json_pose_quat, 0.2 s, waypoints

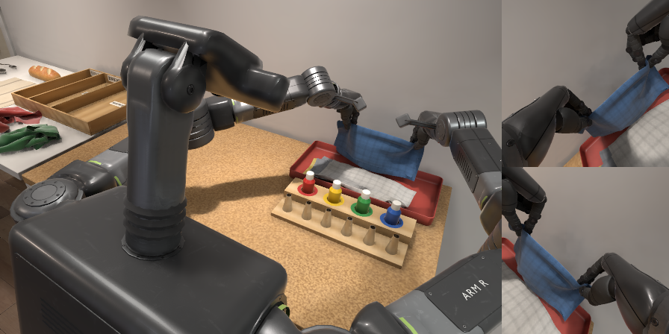R 800 -187 934, 37 17 -91, 87 27 41, 0, tips 12 39 123, 24 49 125, 6 54 125, -10 43 56, -22 42 51. L 789 -9 939, 33 -7 -94, -92 21 -34, 0, tips 13 -41 125, 25 -48 125, 2 -49 126, -10 -43 56, -22 -42 51. Base. Camera -101 -238 1380, 70 43 -56, 54 -84 3
{"right": {"position": [0.800, -0.187, 0.934], "rotation": [0.102, 0.575, 0.791, 0.183], "gripper": 0.000, "thumb": [0.012, 0.039, 0.123], "index": [0.024, 0.049, 0.125], "middle": [0.006, 0.054, 0.125], "ring": [-0.010, 0.043, 0.056], "little": [-0.022, 0.042, 0.051]}, "left": {"position": [0.789, -0.009, 0.939], "rotation": [0.110, -0.614, 0.770, -0.135], "gripper": 0.000, "thumb": [0.013, -0.041, 0.125], "index": [0.025, -0.048, 0.125], "middle": [0.002, -0.049, 0.126], "ring": [-0.010, -0.043, 0.056], "little": [-0.022, -0.042, 0.051]}, "base": [0.000, 0.000, 0.000]}

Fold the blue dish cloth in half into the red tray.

{"right": {"position": [0.802, -0.188, 0.933], "rotation": [0.063, 0.560, 0.801, 0.204], "thumb": [0.017, 0.055, 0.117], "index": [0.020, 0.037, 0.121], "middle": [0.006, 0.047, 0.121], "ring": [-0.010, 0.042, 0.056], "little": [-0.021, 0.041, 0.051]}, "left": {"position": [0.790, -0.009, 0.939], "rotation": [0.110, -0.617, 0.768, -0.133], "thumb": [0.017, -0.065, 0.115], "index": [0.021, -0.038, 0.121], "middle": [0.005, -0.039, 0.120], "ring": [-0.011, -0.043, 0.056], "little": [-0.021, -0.041, 0.051]}}
